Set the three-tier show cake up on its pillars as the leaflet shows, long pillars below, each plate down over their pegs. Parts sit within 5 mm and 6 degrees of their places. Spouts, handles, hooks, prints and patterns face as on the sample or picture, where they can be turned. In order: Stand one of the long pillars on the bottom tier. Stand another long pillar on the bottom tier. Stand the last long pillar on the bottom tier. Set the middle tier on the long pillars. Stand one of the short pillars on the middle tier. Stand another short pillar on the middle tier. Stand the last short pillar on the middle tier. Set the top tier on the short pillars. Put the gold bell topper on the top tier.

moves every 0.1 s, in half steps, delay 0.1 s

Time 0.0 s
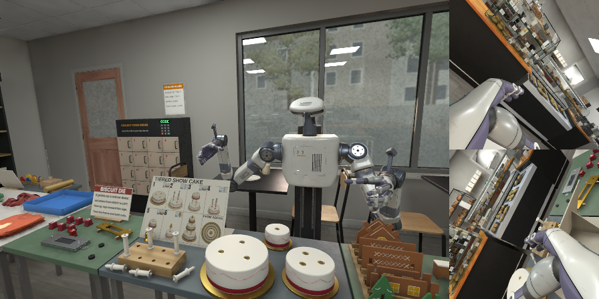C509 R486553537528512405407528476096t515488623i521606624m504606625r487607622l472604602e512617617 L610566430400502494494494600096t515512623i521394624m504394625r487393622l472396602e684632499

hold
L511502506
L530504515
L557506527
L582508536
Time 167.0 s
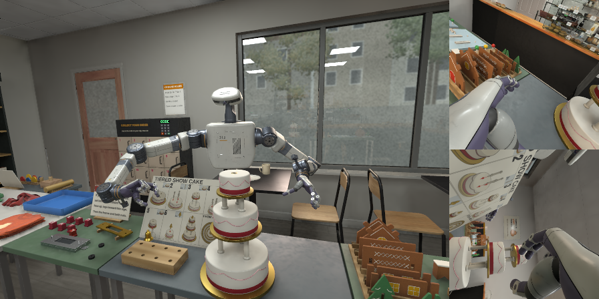C509 R422593485572530438568452556044t515518624i524576625m507576625r490540566l478539560e380555571 L581600494433557452442500581096t515528614i521379614m504378615r488377611l472382591e637592609

R468566526490480529500
R468566526490480529500
R468568526490482529500
R468566526490482529500
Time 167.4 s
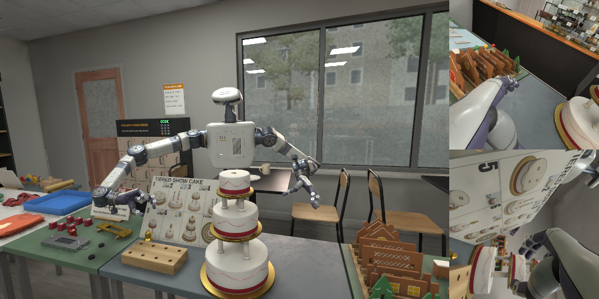C509 R415607491573541445567471568044t515517624i524576625m507576625r490540566l478539560e382558568 L581600494433557452442500581096t515528614i521379614m504378615r488377611l472382591e637592609

R468566526490480529500
R468566526490482529500
R470562526490482529500e504498488 L500500500
R472556522490484525500
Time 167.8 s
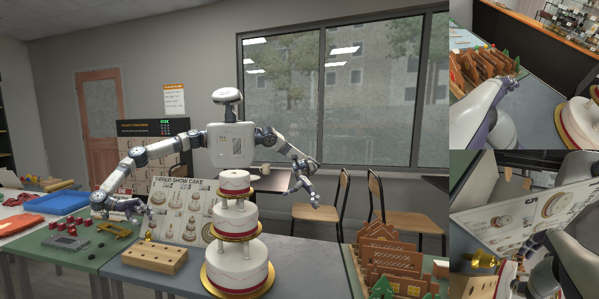C509 R409622497570552452561491579044t515517624i524576625m507576625r490540566l478539560e384559566 L581600494433557452442500581096t515528614i521379614m504378615r488377611l472382591e637592608

R479542517493488519500
R486530512496492514500
R493514507
R498504502
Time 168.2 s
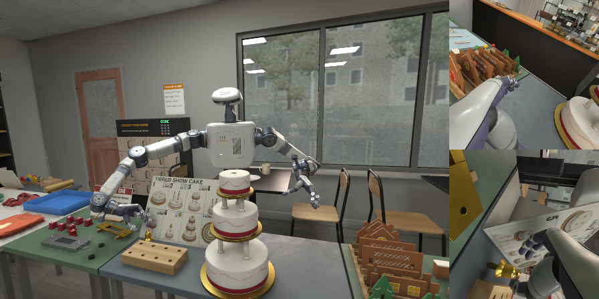C509 R405629500568557454556500583044t515517624i524576625m507576625r490540566l478539560e384559565 L581600494433557452442500581096t515528614i521379614m504378615r488377611l472382591e637592608

hold
hold
R513510492
R525520483
R529524480
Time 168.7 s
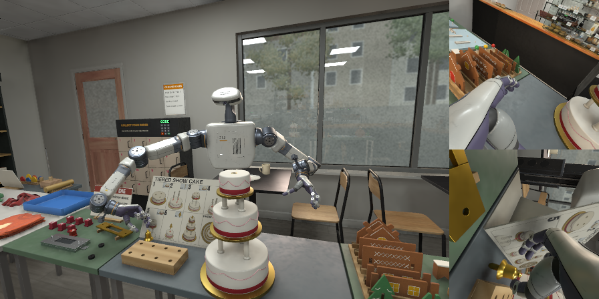C509 R407630499568557454556500583044t515517624i524576625m507576625r490540566l478539560e385560563 L581600494433557452442500581096t515528614i521379614m504378615r488377611l472382591e637592608

R527522480
R523518483
R516514488
R509508495
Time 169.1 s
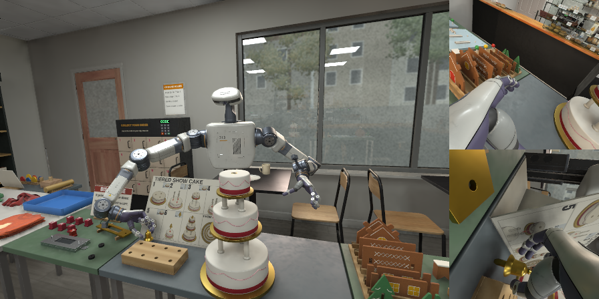C509 R412634495568557454556500583044t515517624i524576625m507576625r490540566l478539560e388563560 L581600494433557452442500581096t515528614i521379614m504378615r488377611l472382591e637592608

hold
R500500500
Rt500505500i500495500m500495500
hold
Rt500505500i500495500m500495500
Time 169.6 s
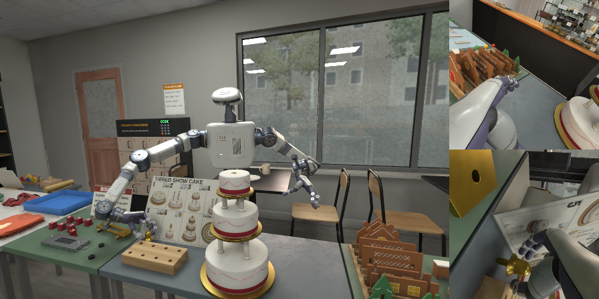C509 R413635494568557454556500583039t515520624i524574625m507573625r490540566l478539560e389564560 L581600494433557452442500581096t515528614i521379614m504378615r488377611l472382591e637592608

Rt500504500i500495500m500495500
Rt500504500i500495500m500495500
Rt500504500i500495500m500495500
Rt500504500i500495500m500495500
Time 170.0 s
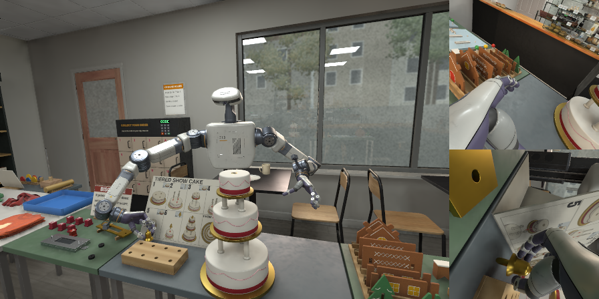C509 R413635494568557454556500583027t515525624i524567625m507567625r490540566l478539560e389564560 L581600494433557452442500581096t515528614i521379614m504378615r488377611l472382591e637592608

Rt500504500i500495500m500495500
Rt500499500i499500500m500494500
Rt500501500i499498500m500499500
Rt501508498i499496499m500498498r500500499l500501499
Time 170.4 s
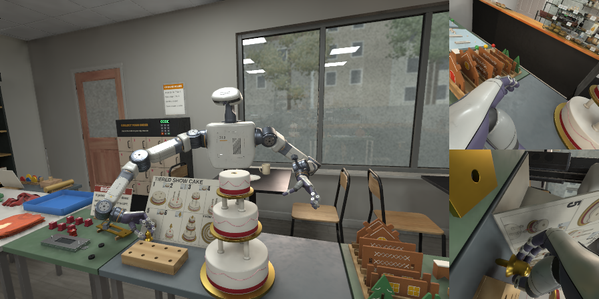C509 R413635494568557454556500583024t515525625i524565626m507562626r490540566l478539560e389564560 L581600494433557452442500581096t515528614i521379614m504378615r488377611l472382591e637592608

Rt501515496i500493498m499496497r500500497l501500497
Rt501517496i499493498m499494497l501500497
Rt501515497i499493498r500500497l501501497
Ri499492498m500493498r500500497l501501497
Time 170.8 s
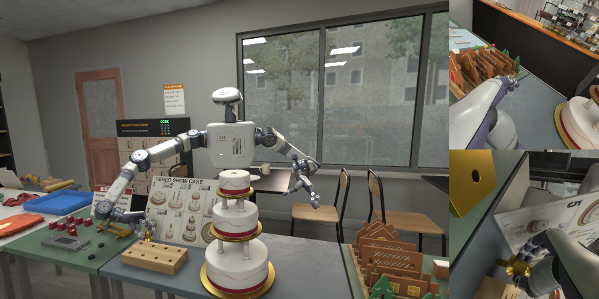C509 R413635494568557454556500583020t515528624i524564626m506563625r490540563l479539557e389564560 L581600494433557452442500581096t515528614i521379614m504378615r488377611l472382591e637592608

Rt502514496r500500497
Rr500500497l500500498
R500498500
R500480500r500501497l500500498
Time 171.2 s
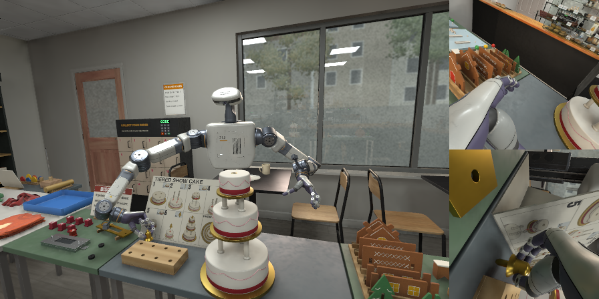C509 R413635494568557454556500583020t515528624i524564626m506562625r490540560l479540554e389563560 L581600494433557452442500581096t515528614i521379614m504378615r488377611l472382591e637592608

R500460500500500502500
R505440497
R513426492501502504500r500501499l500501499
R533414485507504509500
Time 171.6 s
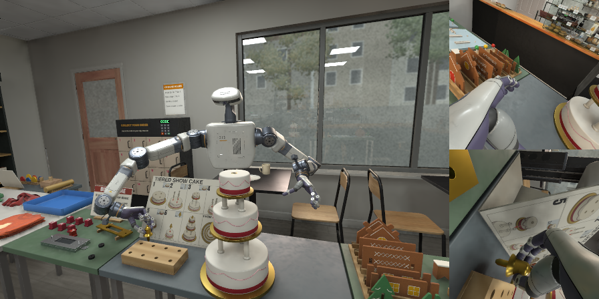C509 R414626494567558454556500583020t515528624i524564626m506562626r490541557l479540552e384556564 L581600494433557452442500581096t515528614i521379614m504378615r488377611l472382591e637592608

R550406475510504512500
R559404470512504514500r499501499l500501499e499442494
R561406471512506516500e502448486
R561406471512506516500e507450481
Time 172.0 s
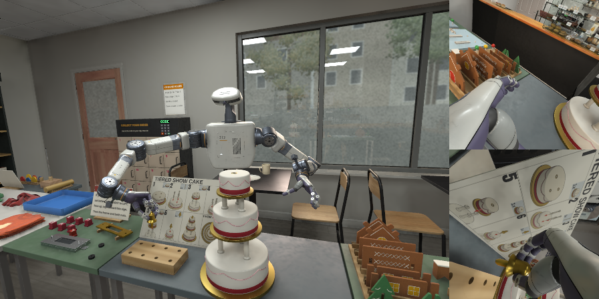C509 R424606489559568457559500581020t515528624i524564626m506562626r490542556l478541551e383545563 L581600494433557452442500581096t515528614i521379614m504378615r488377611l472382591e637591609

R561408471512506514500
R562408467510506512500
R566414467509506509500
R570416464505506507500
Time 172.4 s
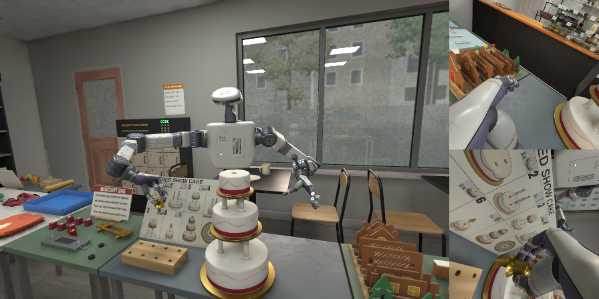C509 R436587482550577460563500578020t515528624i524564626m506562626r490542556l478542551e387536557 L581600494433557452442500581096t515528614i521379614m504378615r488377611l472382591e637592609

R574420462503506505500
R574424462504506503500
R577426461502506500500
R577430461500506498500e549462457
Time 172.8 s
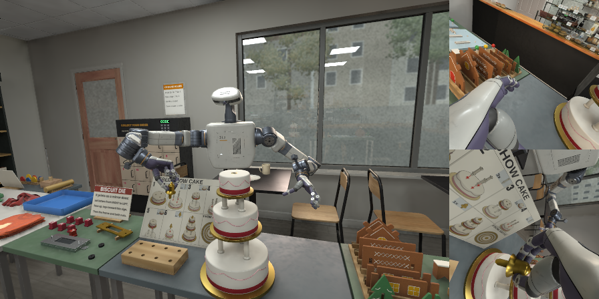C509 R452570474546580461566499575020t515528624i524564626m506562626r490542556l478542551e395529548 L581600494433557452442500581096t515528614i521379614m504378615r488377611l472382591e637592609

R579428459500506498500
R577428461500506500500
R579428461
R579432461498506500500
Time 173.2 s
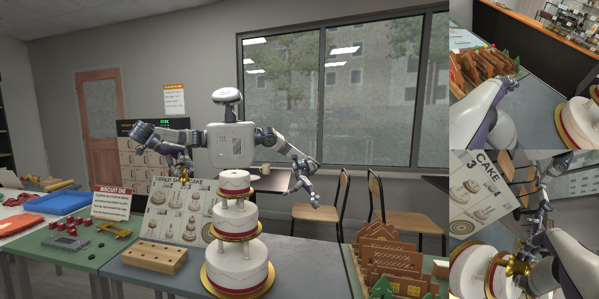C509 R468555465544580459569499572020t515528624i524564626m506562626r490542556l478542551e408521539 L581600494433557452442500581096t515528614i521379614m504378615r488377611l472382591e637592608

R581432461498506498500
R583438460495508495500
R587446456491508493500
R592458455488508488500
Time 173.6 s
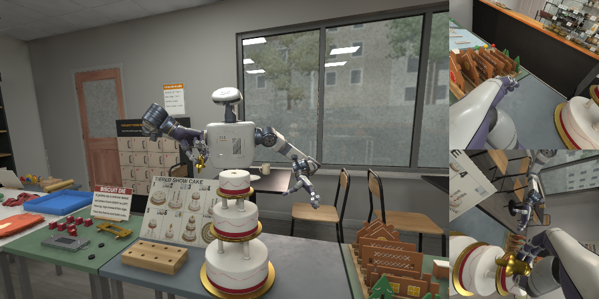C509 R486541456544578455572499569020t515528624i524564626m506562626r490542556l478542551e424516531 L581600494433557452442500581096t515528614i521379614m504378615r488377611l472382591e637592608

R592470455484510484500
R590482455481510481500
R581490459478510483500
R554512474486506488500
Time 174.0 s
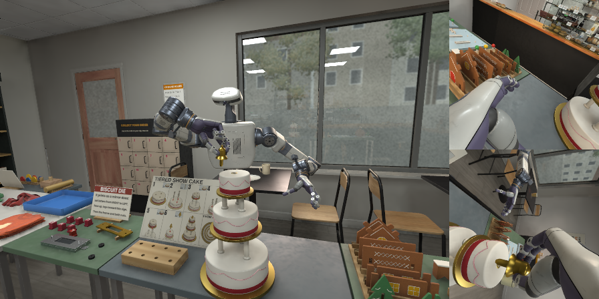C509 R506535446549567444576498564020t515528624i524564626m506562626r490542556l478542551e435517527 L581600494433557452442500581096t515528614i521379614m504378615r488377611l472382591e637592608

R524526487493502493500
R505522497
hold
hold
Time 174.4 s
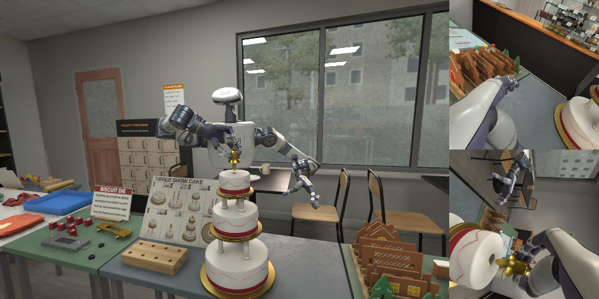C509 R511538443551562440578498563020t515528624i524564626m506562626r490542556l478542551e434520526 L581600494433557452442500581096t515528614i521379614m504378615r488377611l472382591e637592608

hold
R500508502498500500500e492496503
R500516502
R498516502498500498500i498491497r500501500
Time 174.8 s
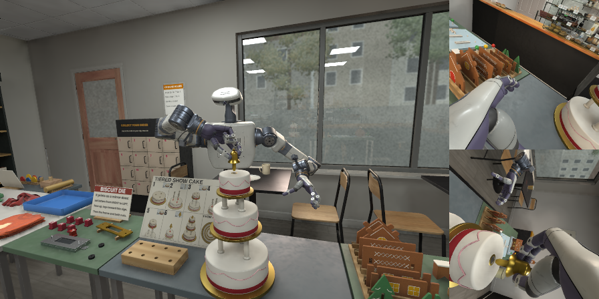C509 R511539444551561439578498563020t515528624i524564626m506562626r490542556l478542551e433520527 L581600494433557452442500581096t515528614i521379614m504378615r488377611l472382591e637592609

R498514500
R500508500
hold
hold
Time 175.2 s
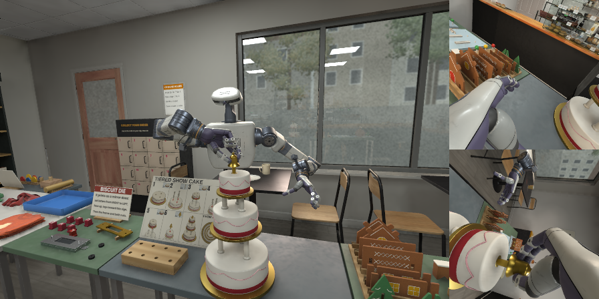C509 R511541444551560439578498563020t515527624i523563625m506562625r490543556l478542551e432521527 L581600494433557452442500581096t515528614i521379614m504378615r488377611l472382591e637592609

hold
R500510500
R500518500
R500524500
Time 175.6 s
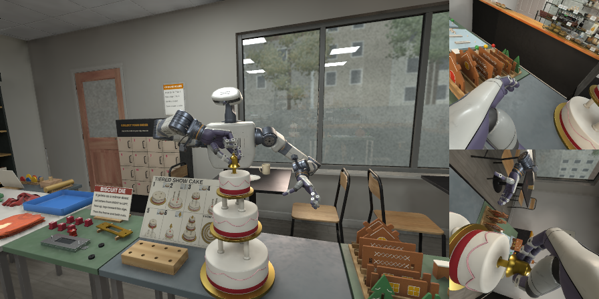C509 R511543444551560439577498563020t515527624i523563625m506562625r490543556l478542551e432522526 L581600494433557452442500581096t515528614i521379614m504378615r488377611l472382591e637592609

R500526500
R500524498
R500520498
R500516498
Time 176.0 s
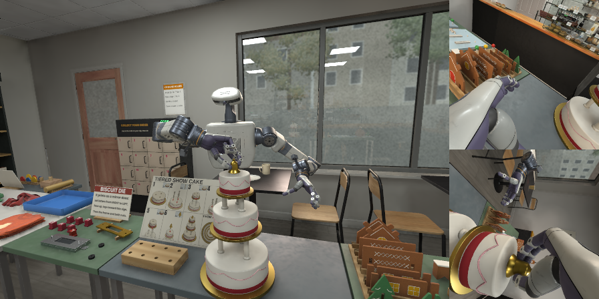C509 R511548444551560439577498563020t515527624i523563625m506562625r490543556l478542551e431524526 L581600494433557452442500581096t515528614i521379614m504378615r488377611l472382591e637592609

R500514500
hold
R500510498502500502500
R500504498
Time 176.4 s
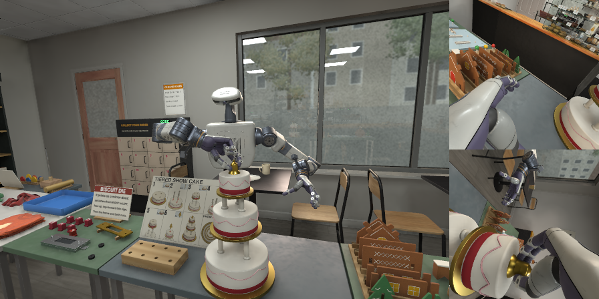C509 R511548444551560439578498563020t513527624i523563625m506562625r490543556l478542551e430524526 L581600494433557452442500581096t515528614i521379614m504378615r488377611l472382591e637592609

R500498498t504515496i499493498m500494498
R498498498
hold
hold
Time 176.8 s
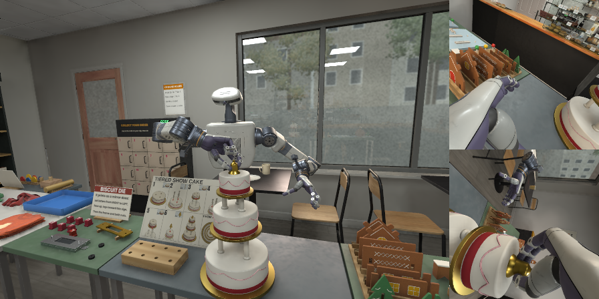C509 R511548444551561439578498563020t515527624i523563625m506562625r490543556l478542551e431524526 L581600494433557452442500581096t515528614i521379614m504378615r488377611l472382591e637592609

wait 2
R500502500
hold
Rt502511497i500494498m500496498
Rt501504499i500498499m500498499
Rt500499500i500501500m500501500
Rt500497500i499503500m500503500
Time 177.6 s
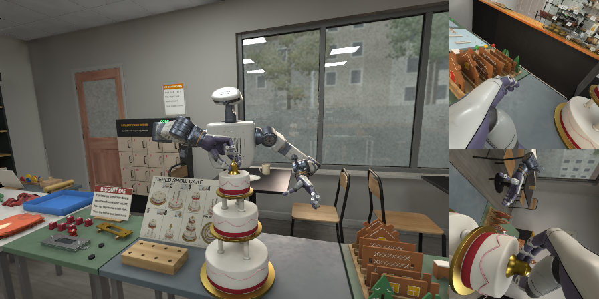C509 R511548444551561439578498563022t515526624i523564625m507562625r490543556l478542551e431524526 L581600494433557452442500581096t515528614i521379614m504378615r488377611l472382591e637592609

Rt500495500i499505500m500505500
Rt501492500i500509500m500512500r500498503l500498504
Rt500496500i501507500m500509500r500497504l500499503
Rt500499500m500505500r500498506l501498505
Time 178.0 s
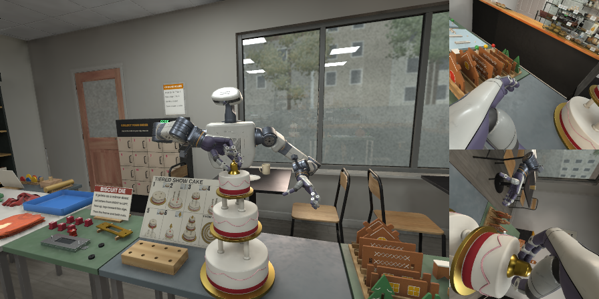C509 R511548444551561439578498563037t515520624i523571625m507571626r490542558l478540553e431524526 L581600494433557452442500581096t515528614i521379614m504378615r488377611l472382591e637592609

Rl501500503
Rl500500503
Rr500500502l500500502
Rr500500502
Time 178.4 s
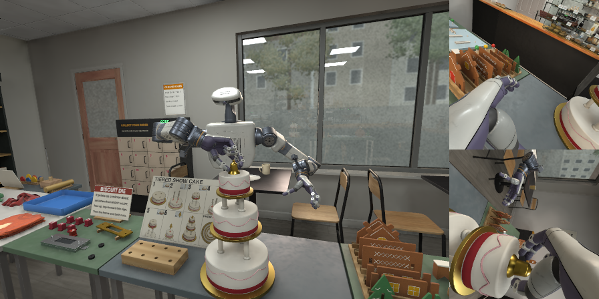C509 R511548444551561439578498563039t515520624i523574625m507574625r490540564l478540558e431524526 L581600494433557452442500581096t515528614i521379614m504378615r488377611l472382591e637592609

Rr500500502l501500501
R500498502r500500502l501500501
R492490511
R483480522l500499501
R473468534
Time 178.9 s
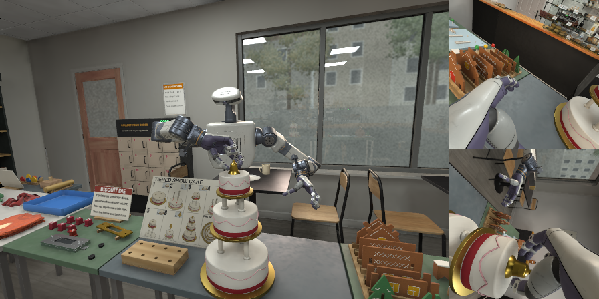C509 R509546446551561439578498563039t515520624i523574625m507574625r490540566l479539559e428523528 L581600494433557452442500581096t515528614i521379614m504378615r488377611l472382591e637592609

R465460545
R463458561
R467458572
R471462575
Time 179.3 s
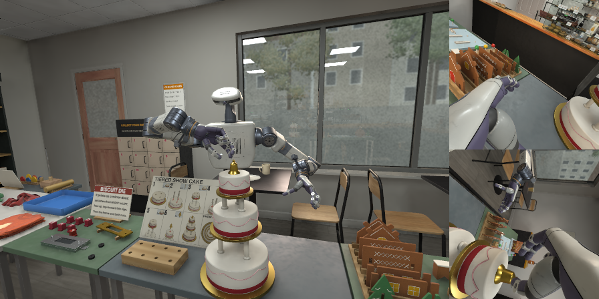C509 R502538458551561439578498563039t515520624i523574625m507574625r490540566l478539560e414517536 L581600494433557452442500581096t515528614i521379614m504378615r488377611l472382591e637592609

R474466569
R480476552
R487484532
R494494515
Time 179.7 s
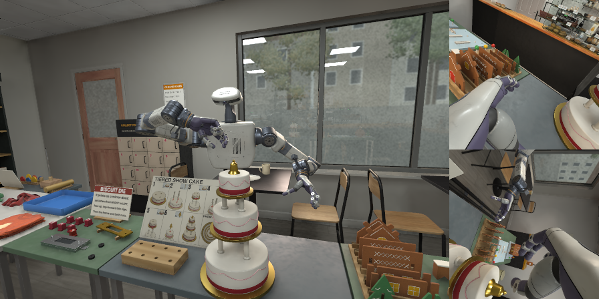C509 R497532470551561439578498563039t515520624i523574625m507574625r490540566l478539560e405514544 L581600494433557452442500581096t515528614i521379614m504378615r488377611l472382591e637592609

hold
R500500500
hold
hold
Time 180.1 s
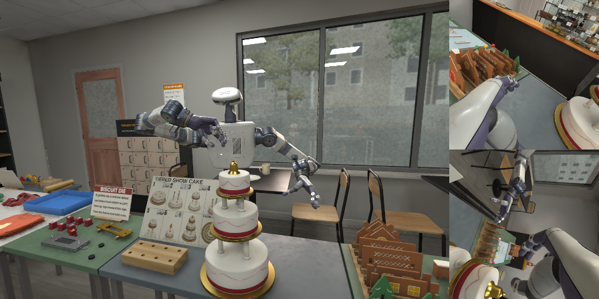C509 R497532471551561439578498563039t515520624i523574625m507574625r490540566l478539560e405514544 L581600494433557452442500581096t515528614i521379614m504378615r488377611l472382591e637592609

hold
hold
hold
hold
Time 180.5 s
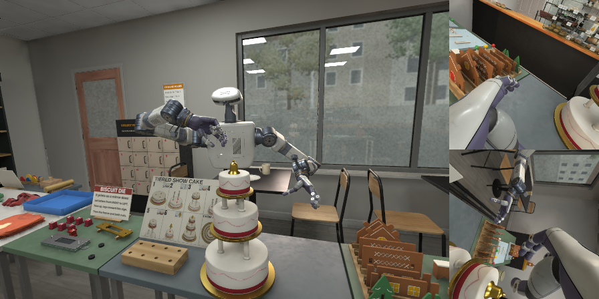C509 R497532471551561439578498563039t515520624i523574625m507574625r490540566l478539560e405514544 L581600494433557452442500581096t515528614i521379614m504378615r488377611l472382591e637592609

done
